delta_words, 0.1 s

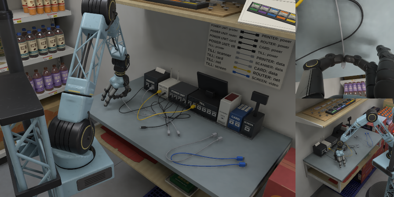R -164 807 1442, -8 98 15, -87 1 -50, 0, tips 0 -15 158, 30 101 174, 0 8 160, -30 96 176. Base. Camera 851, 1 49 87, 100 -2 0

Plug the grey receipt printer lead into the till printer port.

R right 0t500505497i500495501m500492495r500498501 B500500500
